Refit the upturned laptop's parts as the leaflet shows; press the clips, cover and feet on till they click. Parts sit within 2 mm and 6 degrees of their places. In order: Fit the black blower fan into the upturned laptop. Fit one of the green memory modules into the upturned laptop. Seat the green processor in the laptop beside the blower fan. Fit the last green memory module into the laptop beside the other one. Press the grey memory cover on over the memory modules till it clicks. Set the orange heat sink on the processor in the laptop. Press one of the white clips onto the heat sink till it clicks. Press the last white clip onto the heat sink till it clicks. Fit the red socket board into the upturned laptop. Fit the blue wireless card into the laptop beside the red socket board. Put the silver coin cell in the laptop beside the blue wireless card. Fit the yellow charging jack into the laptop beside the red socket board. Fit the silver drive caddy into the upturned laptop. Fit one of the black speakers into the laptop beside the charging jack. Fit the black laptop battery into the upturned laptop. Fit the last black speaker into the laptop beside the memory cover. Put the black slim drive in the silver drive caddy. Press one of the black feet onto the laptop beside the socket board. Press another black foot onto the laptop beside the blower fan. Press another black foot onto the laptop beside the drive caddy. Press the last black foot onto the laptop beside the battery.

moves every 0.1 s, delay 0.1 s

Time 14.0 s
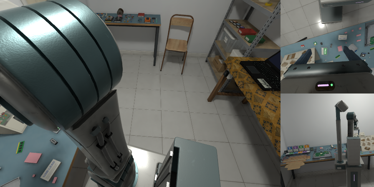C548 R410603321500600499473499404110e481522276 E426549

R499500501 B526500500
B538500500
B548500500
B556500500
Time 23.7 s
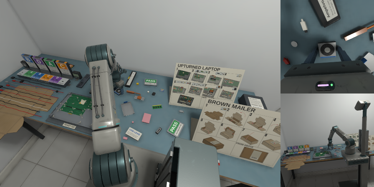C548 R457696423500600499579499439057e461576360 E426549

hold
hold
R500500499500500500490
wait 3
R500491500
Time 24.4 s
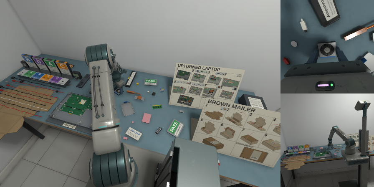C548 R457696423500600499579499439057e462576360 E426549

R498483500500501500500
R490479497500506500500
R479481493500513500500
R467485491500522500500
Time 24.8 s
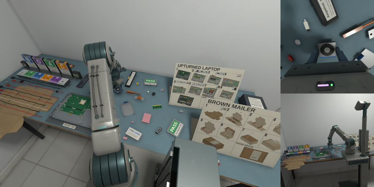C548 R454689422500600499575499433057e458570357 E426549

R460488488500530500500e465493485
R459492488500534500500e463496484
R462494489501535500500e466499486
R466497490500535500500e470501487
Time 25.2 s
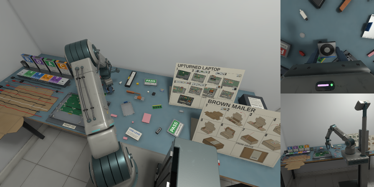C548 R438685417500600499538499408057e444568350 E426549

R468497491500535500500e472502487
R469498491500535500500e473504487
R470498491500535500500e473505486
R470499491500535500500
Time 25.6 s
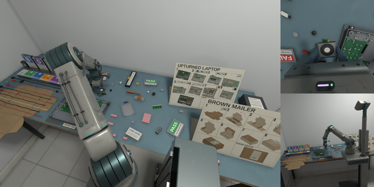C548 R424683413500600500486500401057e432570344 E426549

R470500492501535500500
R470501492501535500500
R471500491500536501500
R471500491500536501500
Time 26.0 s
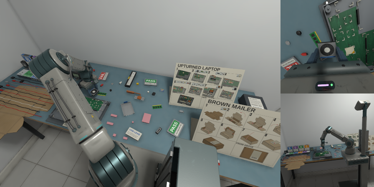C548 R411683409501600500438501422057e421573338 E426549

R470500491500535500500
R468501490500535500500
R467502490500535500500
R465502490500535501500e477517484
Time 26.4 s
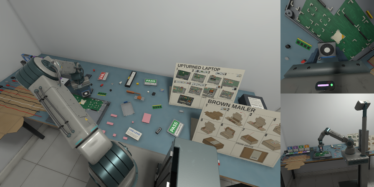C548 R398684405501600500406501465057e412578332 E426549

R462503489500535501500e478518485
R461504488500532500500e480518486
R464504489500527500500
R474506492500518500500
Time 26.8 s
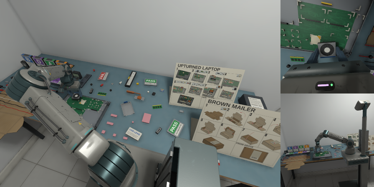C548 R381685401501600499401501513057e403586326 E426549

R483506495500510501500
R493503498500505501500
R498501500
hold
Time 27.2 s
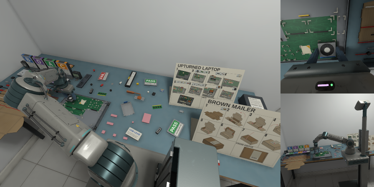C548 R375687399500600499404500527057e402589325 E426549

hold
hold
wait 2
R500505500
R501510499
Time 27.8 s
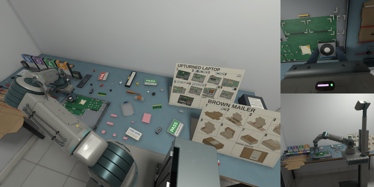C548 R375688399500600499404500527057e401589326 E426549

R501511500
R500508500
R500504500
R500502500
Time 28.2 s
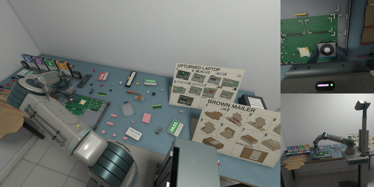C548 R375692399500600499404500527057e401591326 E426549

hold
hold
R500501500500501499510
R500501500500501499506
hold
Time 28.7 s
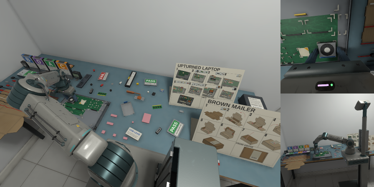C548 R375692399501600499404501528063e401592326 E426549

R500499500
hold
hold
hold
R500492500
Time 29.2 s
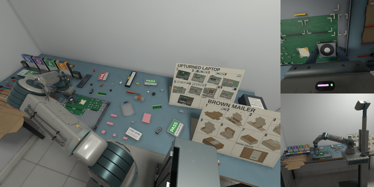C548 R375692399501600499404501528063e401592326 E426549

R502485500
R512484499500499500500
R525488498500498500500
R541491497500498500500
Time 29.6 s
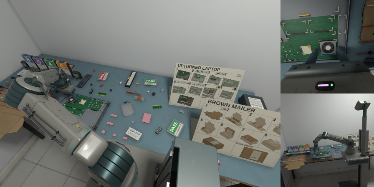C548 R379687398501600499404501527063e403585325 E426549

R554493496500497500519e514472499
R561494495500496500500e517472502
R563496495500496500500e520473505
R563497495500496500500e523476509
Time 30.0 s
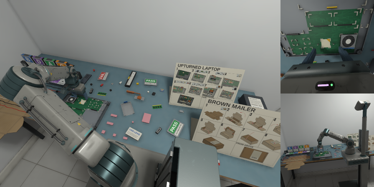C548 R402683397500600500402500522082e410572326 E426549

R564498495499495500500e525479511
R563499495499495499500
R563500495500495499500
R563500495500494500500
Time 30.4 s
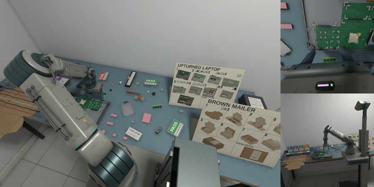C548 R430683395500600499401500515082e422563331 E426549

R564499495500494500500
R564500495500494500500
R563500495500494500500
R563500495500494499500e533494516
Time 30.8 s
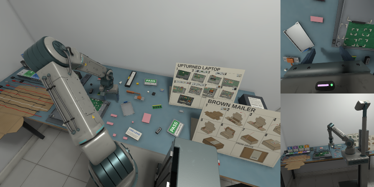C548 R457683392499600500400499506082e438558339 E426549

R563500495500494499500e533496515
R563500495500494500500e537497515
R564501494500495500500e540499515
R564502494500495500500
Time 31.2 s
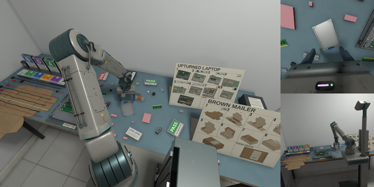C548 R485683390499600500400499497082e454556345 E426549

R563503495500495499500
R563505495500496499500
R561508495499496500500
R556510496500497500500
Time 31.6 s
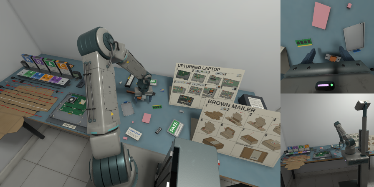C548 R512685388500600500401500490082e473559351 E426549

R547511496500498500500
R531511496
R517510499500499499500
R507506500
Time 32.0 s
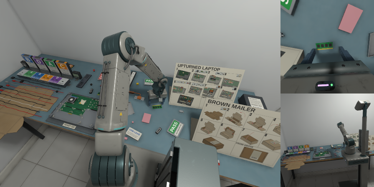C548 R529690386499600499401499487082e484564354 E426549

hold
hold
R499500500
hold
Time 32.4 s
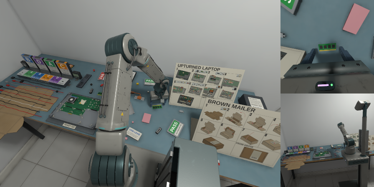C548 R531691387500600499401500487082e485564355 E426549

hold
R500507500500500501500
R500513500
R500514500e502510506
R500510500
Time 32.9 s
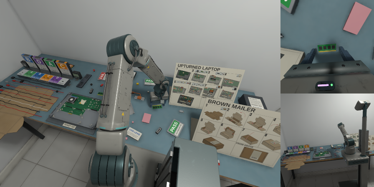C548 R530695387499600499401499487082e486567356 E426549

R499505500
R500502500
hold
hold
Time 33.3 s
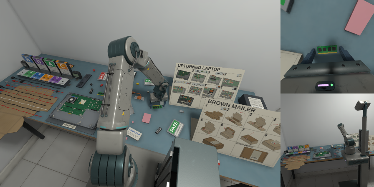C548 R530696387499600499401499487082e486568357 E426549

R500500500500500500481
hold
hold
hold
